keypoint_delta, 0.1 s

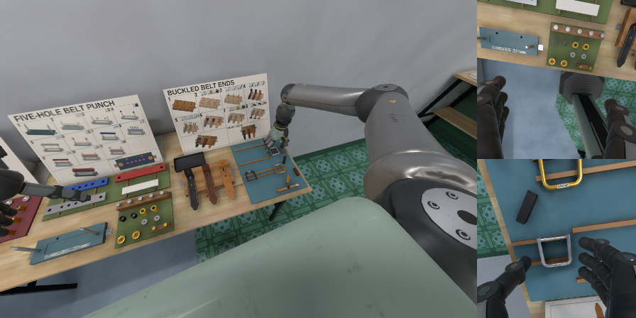R 196 659 553, -1 100 -1, -97 -1 -24, 63, tips 0 -43 146, 23 38 147, 0 38 147, -23 37 147. L -443 361 120, 0 100 0, 93 0 37, 126, tips 0 76 145, 23 -74 147, 0 -74 147, -23 -74 147. Base. Head -22 54. Camera 708, 0 81 59, 100 0 0

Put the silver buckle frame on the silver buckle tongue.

R501500501494500497502499501t500500499i500498500m500498500r500498500 L500500500 B500500500 E501500
